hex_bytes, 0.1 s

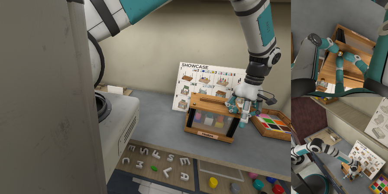R 436 323 503, 0 100 0, -68 0 73, 17, tips 0 -16 133, 113 -37 129, 10 13 133, -10 14 133, -113 -36 129. Base. Camera 486, 3 46 89, 100 -6 0

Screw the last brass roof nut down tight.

800800800800800800F1F8008148008008008007F57F07FD80A7F27FF800800800800800800
